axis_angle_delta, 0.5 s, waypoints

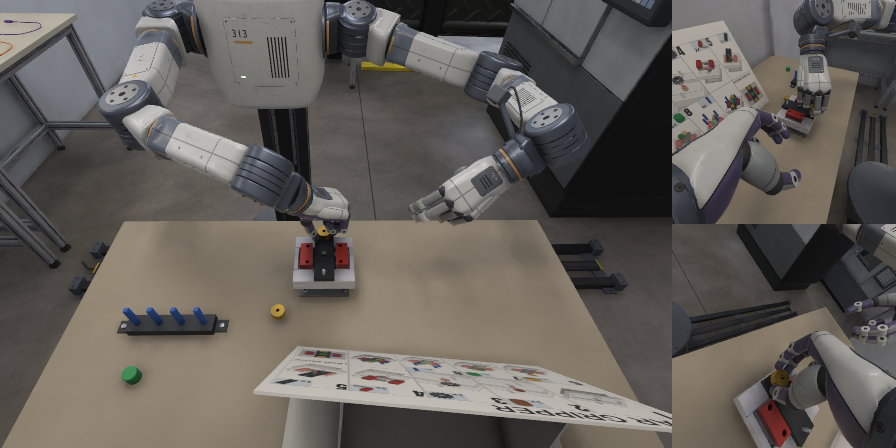R 537 143 95, 0 0 -100, -50 87 1, 20, tips 15 28 125, 24 64 125, 6 64 125, -10 41 66, -21 39 59. L 531 334 167, -41 -41 -82, -71 71 0, 47, tips 15 -16 124, 23 -78 125, 6 -78 125, -10 -40 66, -21 -39 60. Camera 980 152 607, -67 2 -74, 2 100 1

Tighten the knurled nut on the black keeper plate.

right position: 0.1 0.0 -0.1; rotation: -0.01 0.00 -1.00 44.6; gripper: 0.3; thumb: 0.3 2.7 -0.9; index: -0.2 -1.2 -0.4; middle: -0.1 -1.2 -0.5; ring: 0.0 0.0 -0.5; little: 0.2 0.0 -0.5
left position: 0.0 0.0 0.0; gripper: 4.7; thumb: 0.0 0.0 0.0; index: 0.0 -0.1 0.0; ring: 0.0 0.0 -0.1; little: 0.0 0.0 0.0
